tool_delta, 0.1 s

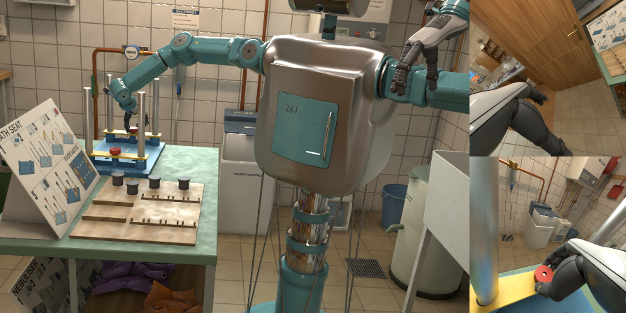R -368 529 1780, -23 94 24, 71 0 70, 29, tips 15 25 124, 22 69 125, 4 68 124. L 360 136 883, 0 100 0, 81 1 58, 96, tips 15 12 123, 21 -106 124, 4 -106 125. Base. Camera 610, 2 33 94, 100 -8 0

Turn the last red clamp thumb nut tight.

R500500502500501501485t507525492i498484495m500494499 L501500500
